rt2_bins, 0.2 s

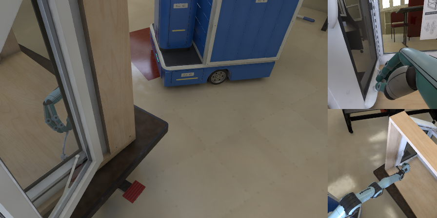R 806 814 376, -14 70 -70, 87 42 24, 1, tips 19 47 147, 25 63 148, 5 70 149, -15 62 145, -33 65 130. Camera 612 1445 1065, -16 -69 -71, -98 19 4

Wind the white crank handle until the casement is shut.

0 146 148 136 128 128 128 255 128 128 128 128 128 128 128 128 128 128 128 128 128 128 128
